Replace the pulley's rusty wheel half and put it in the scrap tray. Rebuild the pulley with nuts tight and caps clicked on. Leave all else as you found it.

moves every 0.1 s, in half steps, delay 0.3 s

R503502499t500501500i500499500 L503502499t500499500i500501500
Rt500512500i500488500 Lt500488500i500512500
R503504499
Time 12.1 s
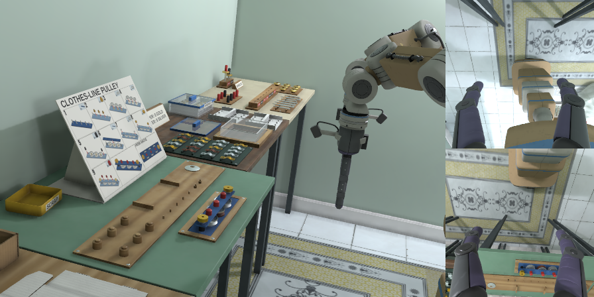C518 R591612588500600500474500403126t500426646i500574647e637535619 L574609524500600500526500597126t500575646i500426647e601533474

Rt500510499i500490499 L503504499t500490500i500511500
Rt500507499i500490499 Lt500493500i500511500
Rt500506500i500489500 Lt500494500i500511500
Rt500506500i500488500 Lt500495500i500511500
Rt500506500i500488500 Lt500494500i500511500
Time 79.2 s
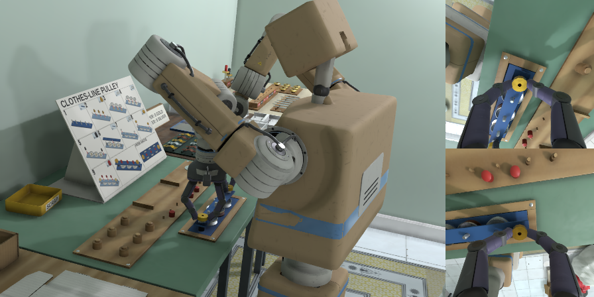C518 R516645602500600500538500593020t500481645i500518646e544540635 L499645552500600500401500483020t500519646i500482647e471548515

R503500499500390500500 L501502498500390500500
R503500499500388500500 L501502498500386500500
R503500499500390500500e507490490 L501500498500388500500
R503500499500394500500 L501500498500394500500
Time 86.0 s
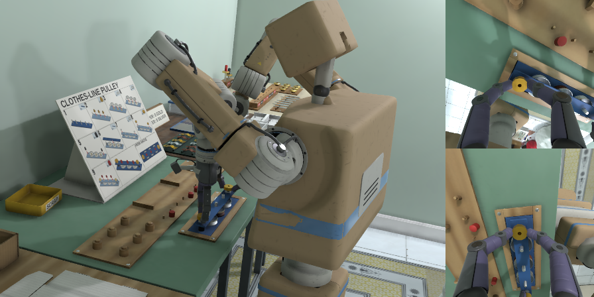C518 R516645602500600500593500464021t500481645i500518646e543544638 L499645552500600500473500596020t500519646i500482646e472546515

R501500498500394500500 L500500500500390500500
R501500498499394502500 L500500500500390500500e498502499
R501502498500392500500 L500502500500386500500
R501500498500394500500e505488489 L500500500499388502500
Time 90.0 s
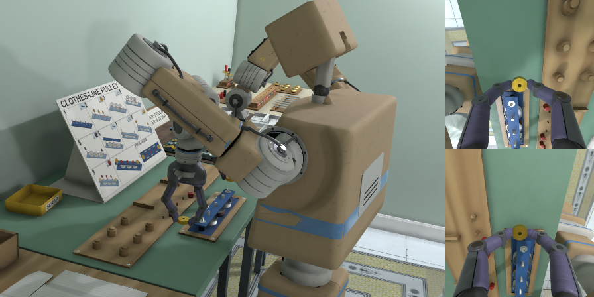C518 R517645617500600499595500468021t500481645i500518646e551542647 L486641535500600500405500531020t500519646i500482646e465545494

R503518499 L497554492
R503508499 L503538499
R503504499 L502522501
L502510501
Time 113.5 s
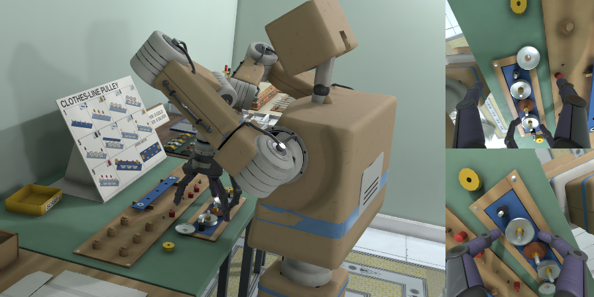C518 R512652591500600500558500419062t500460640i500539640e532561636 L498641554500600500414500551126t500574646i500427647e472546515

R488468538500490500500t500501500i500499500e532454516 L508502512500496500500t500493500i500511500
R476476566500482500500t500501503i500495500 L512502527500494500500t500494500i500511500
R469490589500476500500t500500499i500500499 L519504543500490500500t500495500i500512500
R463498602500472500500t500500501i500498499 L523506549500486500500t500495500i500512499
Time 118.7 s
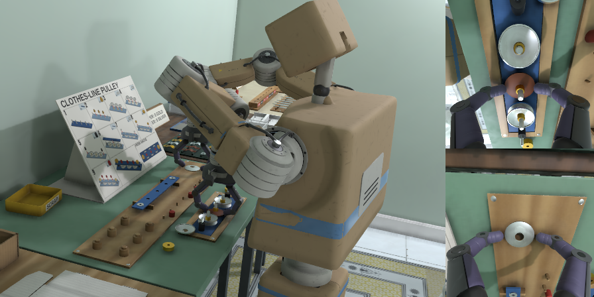C518 R488656656500600500595500468052t500466632i500534632e540567652 L508655577500600500405500531043t500530630i500471630e481560537

Lt500496500i500505499
Lt500498501i500503502
Rt500499501 Lt500498501i500502502
Lt500497501i500503502
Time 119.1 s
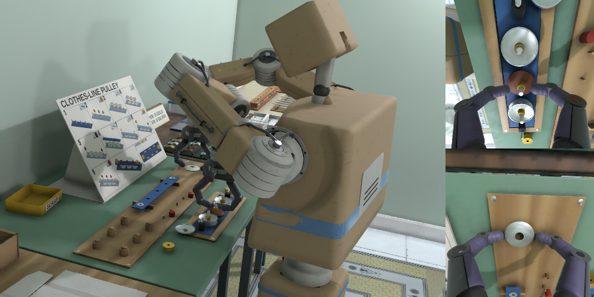C518 R488655656500600500595500468052t500466633i500534633e540567652 L508653577500600500405500531031t500525629i500478629e481559537

Lt500496501i500504501
R501502498 Lt500496500i500505500
Lt500496500i500505500
Lt500496500i500505500
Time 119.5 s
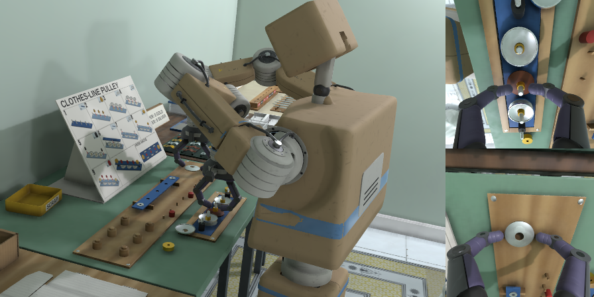C518 R488655656500600500595500468052t500466633i500534633e540567652 L508653577500600500405500531023t500521630i500482630e481559537

Ri500500501 Li500505500
Lt500496500i500505500
Rt500500499 Lt500496500i500505500
Lt500501500i500501500
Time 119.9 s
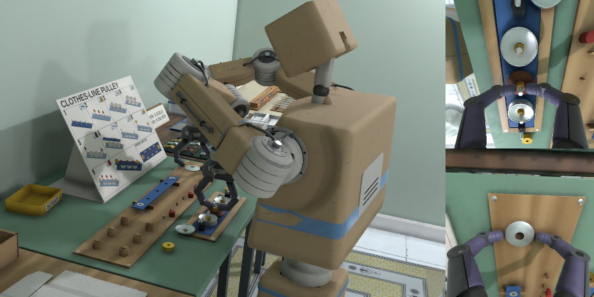C518 R488655656500600500595500468052t500465633i500534634e540567652 L508653577500600500405500531012t500516630i500488631e481559537

R502508496i500501500 Lt500499498i500504497
R502514496i500501500 Lt500498497i500506496
Lt500497498i500505497
R502512496i500500501 Lt500496499i500506497
Rt500500501 Lt500495498i500507496
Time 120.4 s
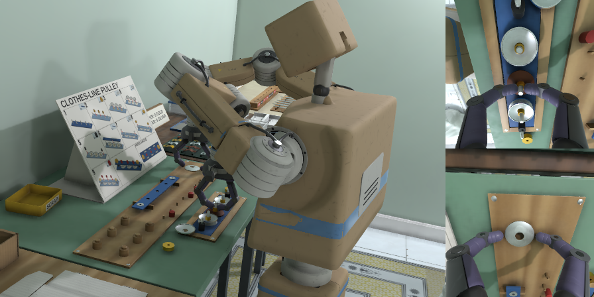C518 R488655656500600500595500468052t500465633i500534634e540567652 L508653577500600500405500531008t500515630i500490631e482559536

Ri500500502 Li500508496
Rt500506499i500494499 Lt500497498i500506497
Lt500499499i500502499
Lt500501500i500499500
Ri500495500 Lt500504500i500497500
Rt500496502i500499500 Lt500506500i500495500
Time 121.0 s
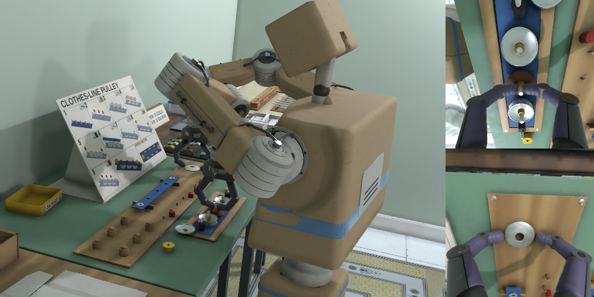C518 R488656656500600500595500468048t500468631i500533631e539568652 L508653577500600500405500531008t500514630i500490631e481559537

Rt500498501i500496499 Lt500515500i500480499
Rt500500501i500495499 Lt500518504i500477503
Lt500513503i500482503
Rt500503499i500493499
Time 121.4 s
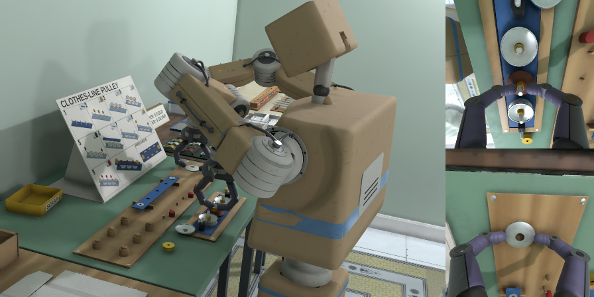C518 R488656656500600500595500468044t500470630i500530630e540568652 L508653577500600500405500531017t500519630i500486631e481559537

hold
Lt500500501
Ri500494499
hold
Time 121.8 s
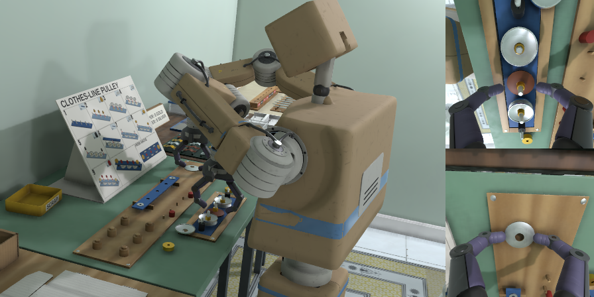C518 R488656656500600500595500468042t500470630i500529630e540568652 L508653577500600500405500531053t500535633i500466634e481559537

R503506499500498500500
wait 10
R503504497
R503498497
R503490499
R503476499
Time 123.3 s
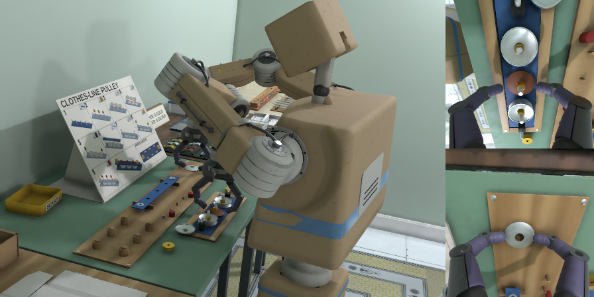C518 R488656656500600500595500469042t500469630i500529630e540568652 L508653577500600500405500531053t500535634i500465634e481559537

R503466497t500505499i500493499
R502462496
R503462497t500507498i500491497
R503468497
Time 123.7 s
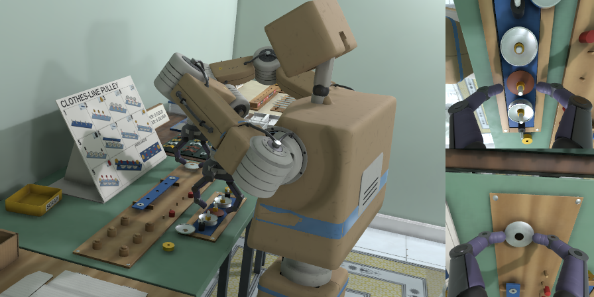C518 R488653656500600500595500469041t500470630i500528630e540566652 L508653577500600500405500531053t500535634i500465634e482559537

R508474491
R524482465
R542488437
R556494420
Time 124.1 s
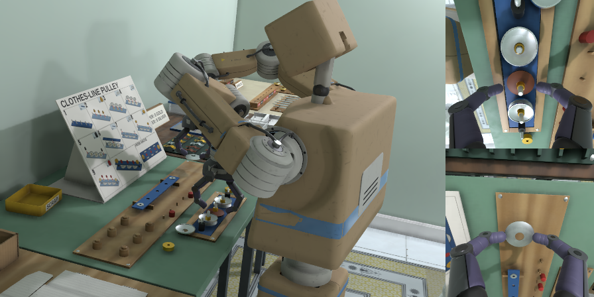C518 R488645656500600500595500469041t500470630i500528631e541562651 L508653577500600500405500531053t500535634i500465634e482559537

R561498413500502500500e525480513
R563500409e519472502
R563502407e509480495
R564502406i500489496e499488491
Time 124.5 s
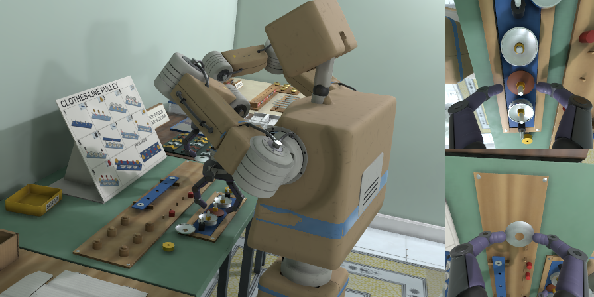C518 R497643643499600500595501469041t500470630i500528631e547558655 L508653577500600500405500531053t500535634i500465634e482559537

R563502409
R553502422
R540502441
R523502466
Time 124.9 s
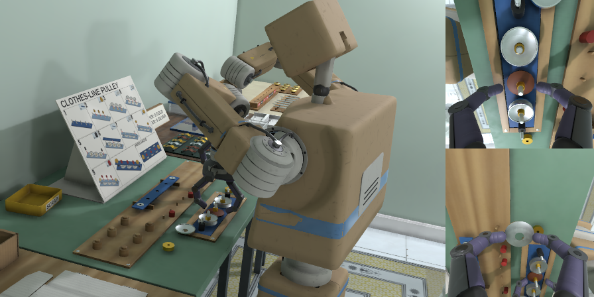C518 R510642623499600501595502468041t500470630i500528631e550554655 L508653577500600500405500531053t500535634i500465634e481559537

hold
hold
hold
R501502498
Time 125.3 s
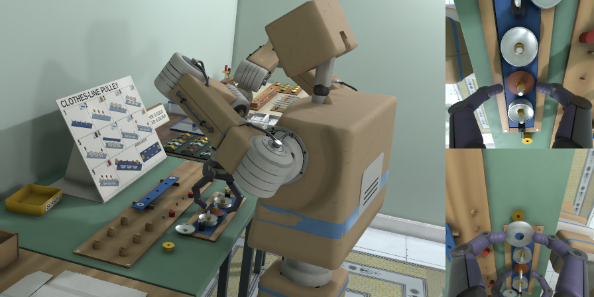C518 R517642613499600501595501468041t500470630i500528631e548553653 L508653577500600500405500531053t500535634i500465634e481559537

hold
R497502497 L500502496
hold
hold
hold
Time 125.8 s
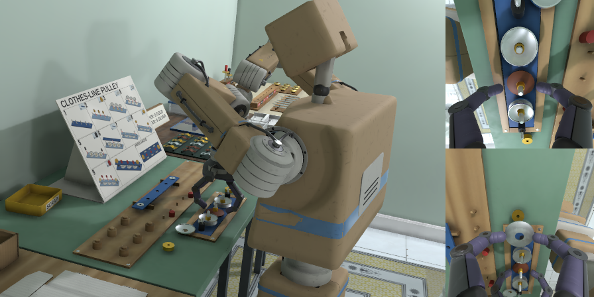C518 R517643613499600500595500468041t500470630i500528631e548553653 L508653577500600500405500531053t500535634i500465634e482559537

L501504498
L500508500
L502514501
L502518501
L500516500
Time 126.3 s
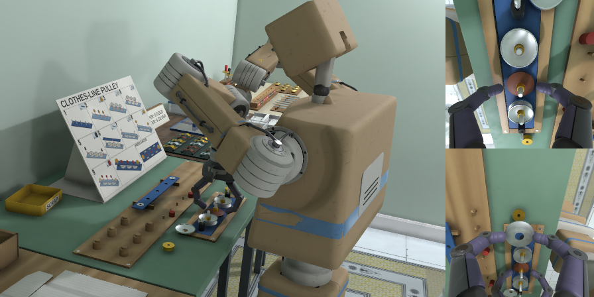C518 R517643613500600500595500468041t500470630i500528631e547553652 L507653577500600500405500531053t500535634i500465634e481559536

L502514501
Li500501501
Lt500501501
L503512499i500502502
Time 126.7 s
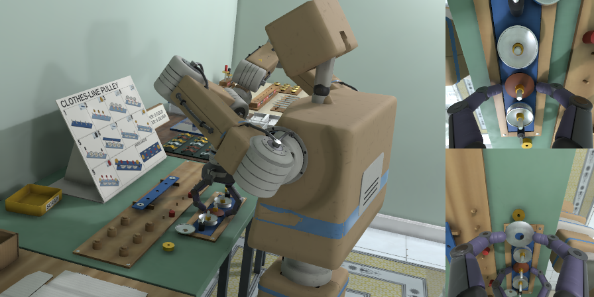C518 R517643613499600500595501468041t500470630i500528631e547553652 L507655577500600500405500531053t500534633i500465633e481560537

Lt500502502i500502503
Lt500496499i500508499
Lt500495498i500507498
hold
L503508499500498500500i500498500
Lt500502502i500503499
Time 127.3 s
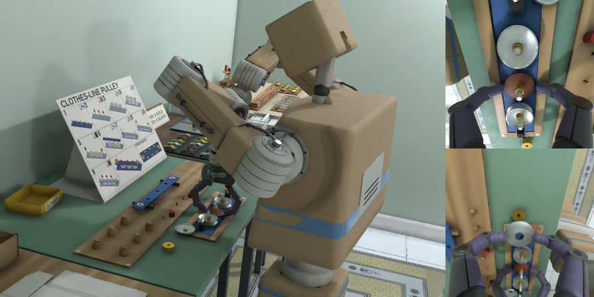C518 R517643613500600500595500468041t500470630i500528631e547553652 L507656577500600500405500531048t500533631i500468632e481561537

Lt500500502i500507499
L503506497
Lt500497499i500508499
hold
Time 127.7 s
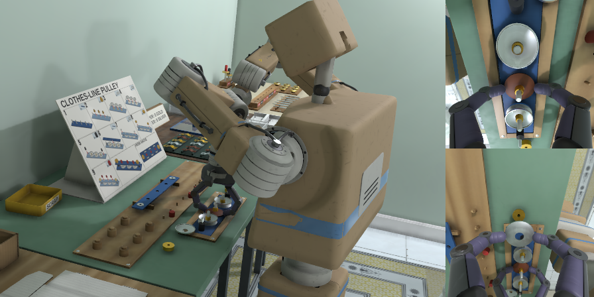C518 R517643613499600500595500468041t500470630i500528631e547553652 L507656577500600500405500530045t500531630i500470630e481561537

Lt500496499i500506499
hold
hold
hold
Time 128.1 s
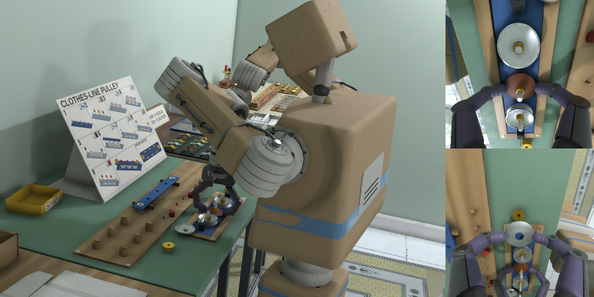C518 R517643613499600500595500468041t500470630i500528631e547553652 L507656577500600500405500530042t500531630i500472630e481561538

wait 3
L501500498
L501496498
L501488498
L502482496
L502486496t500495498i500509497
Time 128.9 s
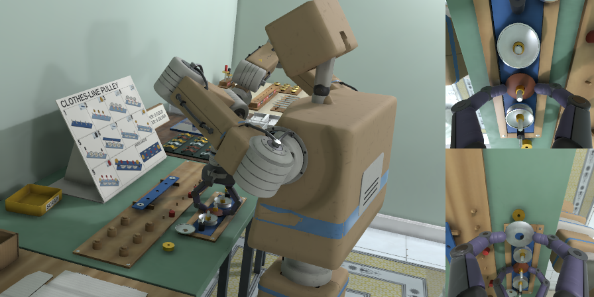C518 R517643613500600500595500468041t500470630i500528631e547553652 L507656577500600500405500530042t500531630i500472631e481561537

hold
hold
hold
L501488498
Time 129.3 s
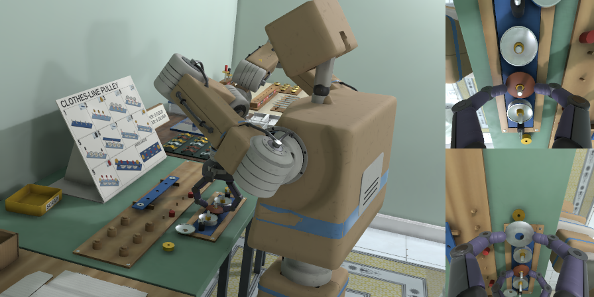C518 R517643613499600500595500468041t500470630i500528631e547553652 L507653577500600500405500530041t500530630i500473631e481559537

L501476498
L501470498
L501472498
L501478498
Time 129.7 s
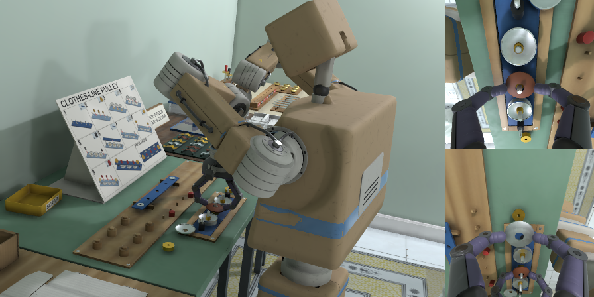C518 R517643613500600500595500468041t500470630i500528631e547553652 L507651577500600500405500530041t500530630i500472631e481558536

L496484498
L481484494503496499500
R501502494 L460482487507490499500
R498502480 L432488480510482498500
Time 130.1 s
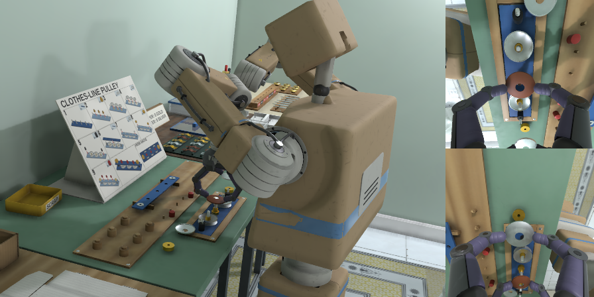C518 R517643613499600500595500468041t500470630i500528631e547553652 L507645577500600500405500530041t500530630i500472631e482555534

R492502462 L411494475512478497500
R484504435 L396498473516474498500
R479504413 L394498472516474498500e447508414
R477504401 L392500469516474498500t500495499i500510496e456508414
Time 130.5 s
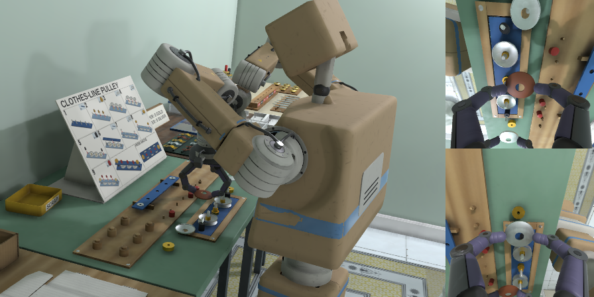C518 R516643611499600500595501468041t500470630i500528631e546553651 L496642575501600506402500521041t500530630i500472631e475553527

R477504401 L391500471517472501500
R480506409 L394500472516474503500
R481510418e472502423 L394498472516474503500
R487512444e483502447 L394498472518472503500
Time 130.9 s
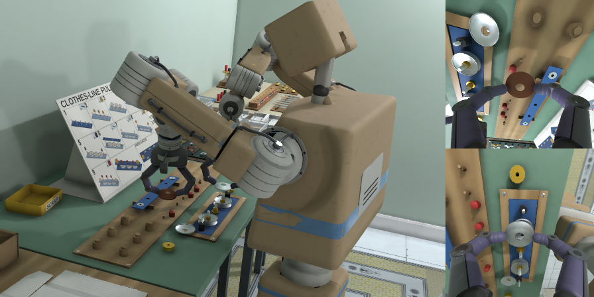C518 R511643592500600500595500468041t500470630i500528631e536553638 L473642569501598518400501501041t500530630i500473631e463555508

R495510472 L392500473517472505500
R500506489 L395500475515474506500
R501504498 L393500476515472506500
L397500482515474506500
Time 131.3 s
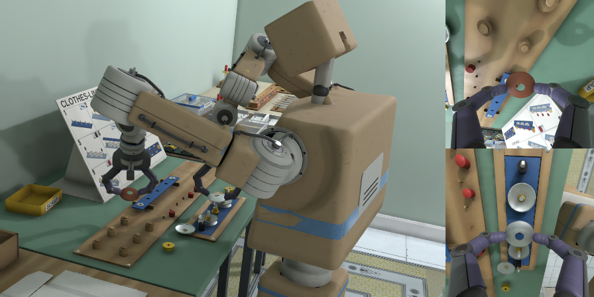C518 R507645577500600501595500468041t500470630i500528631e530554622 L449641563495595530402501481041t500530630i500473631e457559492

L394500488515476506500
L400498505514480508500e496514515
L402500521512484507500e496514540
L403500535510486507500
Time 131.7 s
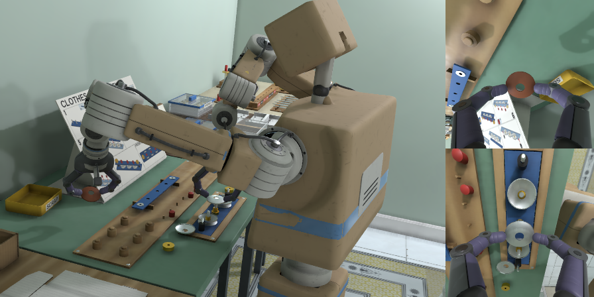C518 R507645577500600500595500468041t500470630i500528631e529555621 L425641559485591538407500462041t500531630i500473631e455564483

L404500542508486506500
L411500540508488506500
L421500538508490508500
Rt500506499i500489495 L444500528506494507500
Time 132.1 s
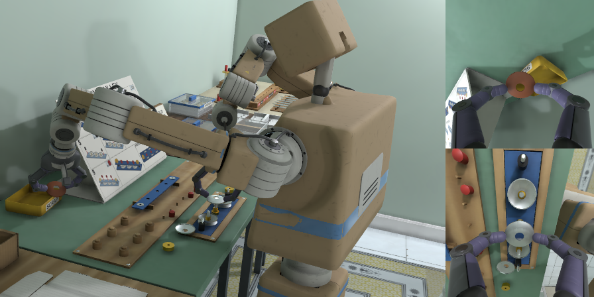C518 R507645577499600500595501468041t500470630i500528631e529555621 L402641563477587543412501452041t500531630i500473631e454568489

L469498522505496504500
L488498512
hold
hold
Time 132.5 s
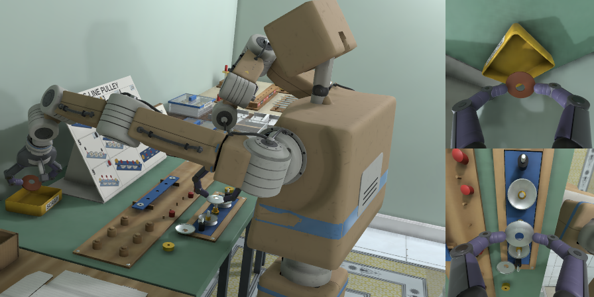C518 R507645577500600500595501468041t500470631i500527631e529555621 L386641570472584545416500446041t500531630i500473631e457576508

L506500501499500502500
hold
hold
hold
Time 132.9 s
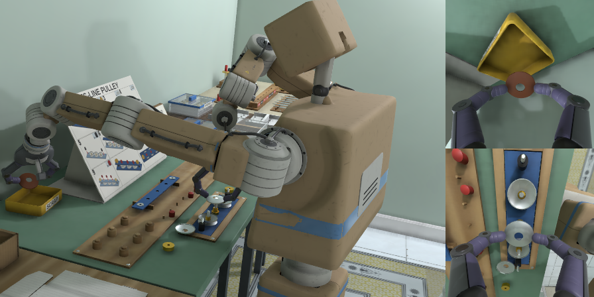C518 R507645577499600500595501468041t500469632i500527630e529555621 L385641571471584546416500446041t500531630i500473631e458579513

L510502498
R504502502t500507496 L512500498
hold
R504500502
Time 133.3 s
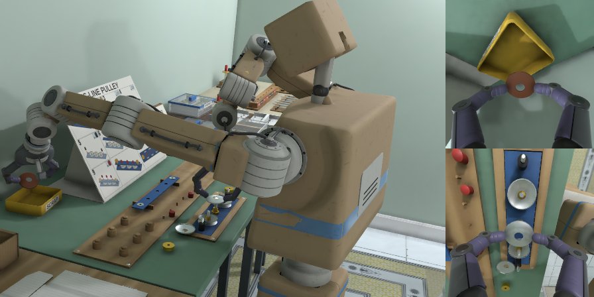C518 R507645577500600500595500468041t500469632i500527630e529555621 L385641571470584546416500446041t500531630i500473631e458579513

hold
hold
R503508499 L509508499497490497500
R503516497500502500500 L512516503492482494500
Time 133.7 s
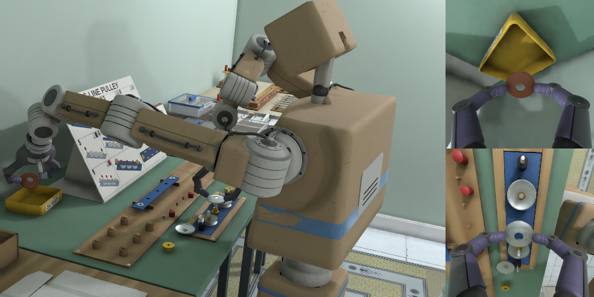C518 R507645577499600500595500468041t500469631i500527630e529555622 L386640571470584546416500446041t500531630i500473631e458578512

R503524499 L513524505489478491500
R502528501 L510528507491478492500
R502528501 L510538507493486497500
R504524500 L509546499
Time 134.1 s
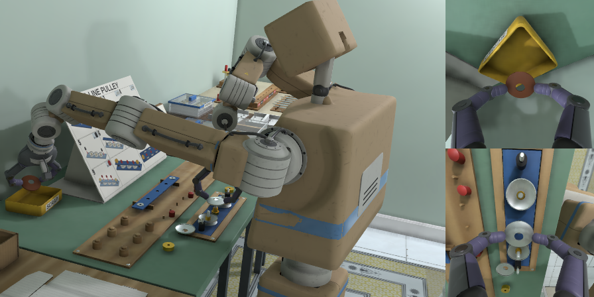C518 R507647577500600500595500467041t500469631i500527630e529556621 L386643571470587540421500439041t500531630i500473631e460579516

L506538496
R503506499 L506526496
hold
hold
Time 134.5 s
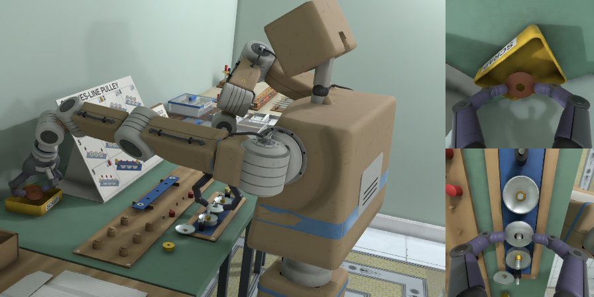C518 R508652577500600500595500467041t500469631i500527630e527559621 L387651572469589533426500432041t500531630i500473631e463587524

hold
hold
L505502498
R502504501 Lt500497499i500505498
R502510501 Lt500500501i500501500
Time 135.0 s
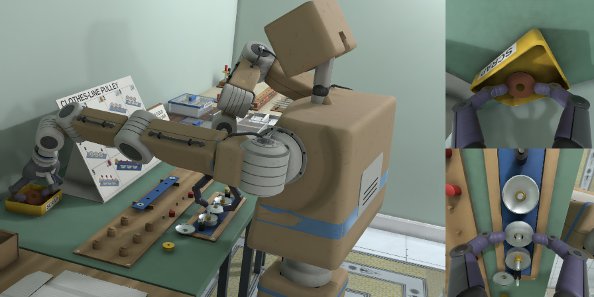C518 R507653577500600500595500467041t500469631i500527630e527560621 L387653572469589533426500432041t500531630i500473631e463589523

R503516499 L508500497500498500500t500502500i500498500
R503520499 Lt500504501i500495500
R501518498t500507498i500490497 Lt500507505i500491505
Lt500505504
